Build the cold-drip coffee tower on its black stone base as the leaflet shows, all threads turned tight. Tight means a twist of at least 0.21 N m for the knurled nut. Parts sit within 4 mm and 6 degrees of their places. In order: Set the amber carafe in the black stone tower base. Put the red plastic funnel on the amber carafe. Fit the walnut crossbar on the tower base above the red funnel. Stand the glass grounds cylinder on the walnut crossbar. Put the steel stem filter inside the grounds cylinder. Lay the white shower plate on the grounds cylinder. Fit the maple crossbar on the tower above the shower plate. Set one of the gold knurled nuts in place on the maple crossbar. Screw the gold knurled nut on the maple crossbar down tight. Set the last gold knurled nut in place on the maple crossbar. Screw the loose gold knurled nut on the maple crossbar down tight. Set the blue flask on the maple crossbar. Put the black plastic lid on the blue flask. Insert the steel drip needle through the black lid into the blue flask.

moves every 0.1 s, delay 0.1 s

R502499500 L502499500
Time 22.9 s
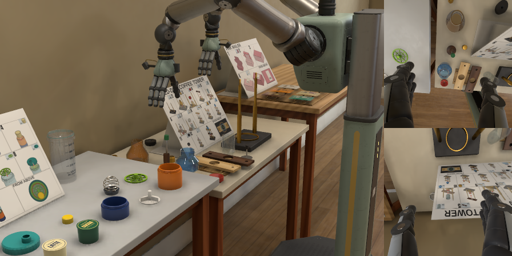C517 R525609842500600500452500412126t500425645i523574647m500574647r477574647e598519859 L480614723500600501548499588126t500576645i523426647m500426647r477426647e534518674

R502497500 L502497500
R501491500e498494499 L501491500e498492503
R501484501e498485499 L501483501e498484503
R502478501e498480499 L502477501e498479503
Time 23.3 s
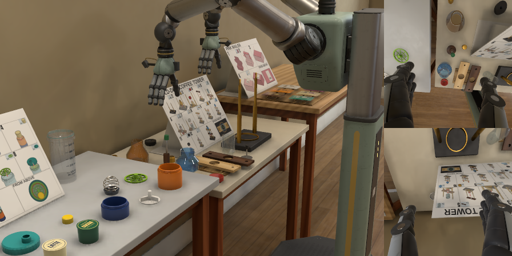C517 R525605842500600500452500412126t500425645i523574647m500574647r477574647e598516858 L480610723500600501548499588126t500576645i523426647m500426647r477426647e534515674

R503473500e499478498 L502473500e500477503
R502474500e499479497 L502473500e500477503
R501478500e498481498 L502477500e499480503
R501481501e497482499 L501480500e498481503
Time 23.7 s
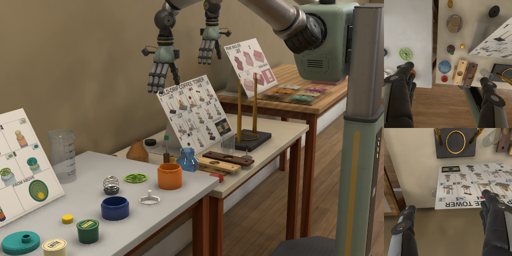C517 R525594842500600500452500412126t500425645i523574647m500574647r477574647e598506858 L480599723500600501548499588126t500576645i523426647m500426647r477426647e535505674

R501480501e498482499 L501480500e498481503
R502481500e498482499 L501480501e498481503
R502480500e498482499 L502479501e498481503
R502479500e498482499 L502479500e498481503
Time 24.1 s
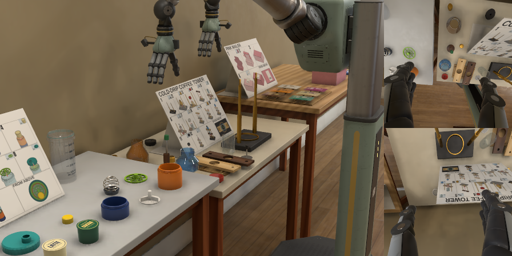C517 R525586842500600500452500412126t500425645i523574647m500574647r477574647e598497858 L480591723500600501548499588126t500576645i523426647m500426647r477426647e535496674

R502482500e497483499 L502482500e497481503
R502489501e496487500 L501488500e496486503
R501496501
hold
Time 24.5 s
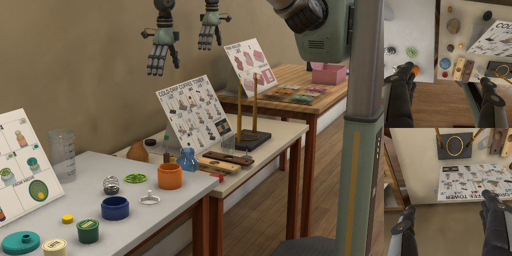C517 R525581842500600500452500412126t500425645i523574647m500574647r477574647e598491859 L480586723500600501548499588126t500576645i523426647m500426647r477426647e534490674

hold
hold
hold
B502501500
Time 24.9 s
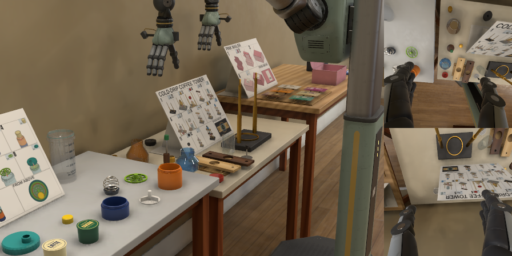C517 R525581842500600500452500412126t500425645i523574647m500574647r477574647e598492859 L480586723500600501548499588126t500576645i523426647m500426647r477426647e534490674

B511506498
B522512496
L497502501 B529515495
B527514495
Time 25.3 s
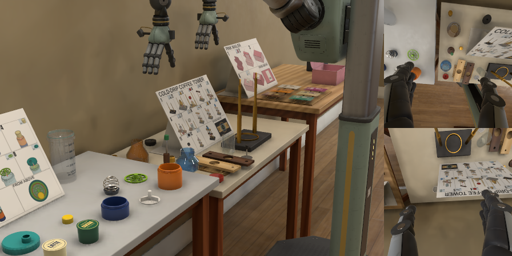C517 R518581844500600500451500413126t500425645i523574647m500574647r477574647e589492859 L471586725500600501549499587126t500576645i523426647m500426647r477426647e524491676

B518510497
hold
hold
hold
